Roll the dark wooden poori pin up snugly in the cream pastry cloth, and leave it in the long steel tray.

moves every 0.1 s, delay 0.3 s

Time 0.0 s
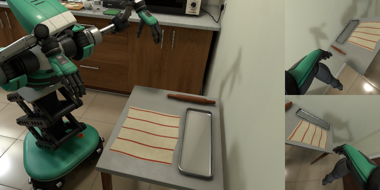C536 R439623433501600500580499440096t515488623i521606624m504606625r487607622l472604602e353605402 L512611531499600500420499560096t515512623i521394624m504394625r487393622l472396602e472618606

hold
R499495501 L499495501
R498487501499500499500e506500499 L498487501499500499500e502494498
R498477501e508497500 L497477501e503488497
R498472502e509491501 L497473501e504483494
R498477501e505489503 L498477501e504484495
R500481500e501487503 L500482500e501484497
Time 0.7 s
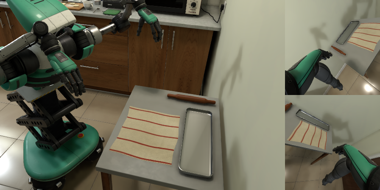C536 R438619433502600499580498440096t515488623i521606624m504606625r487607622l472604602e354605402 L512607532500600499420501560096t515512623i521394624m504394625r487393622l472396602e472617606

R501486500e500488502 L501486500e500486499
R501488500e501492503 L501487500e501489497
R501491500e501495502 L501490500e502493497
R500495499e499497502 L500495499e501496498
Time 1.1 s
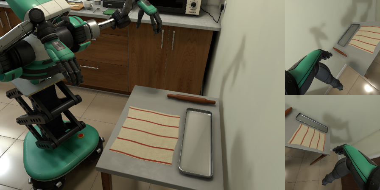C536 R438610433502600499580498440096t515488623i521606624m504606625r487607622l472604602e356600403 L511598532500600499420501560096t515512623i521394624m504394625r487393622l472396602e473610604

R500495499e498497501 L500496499e500497499
R500494500e499497502 L500495500e500498497
R501493500501500500500e501495502 L501493500e501495495
Re499494502 L501495499500500501500e499495497
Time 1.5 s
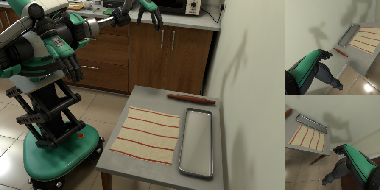C536 R438607433502600499580498440096t515488623i521606624m504606625r487607622l472604602e356598404 L511595532500600499420500560096t515512623i521394624m504394625r487393622l472396602e473607603

R501500499 L501500499e500498498
R500503499500500501500
R501502499 L501502499501500500500
hold
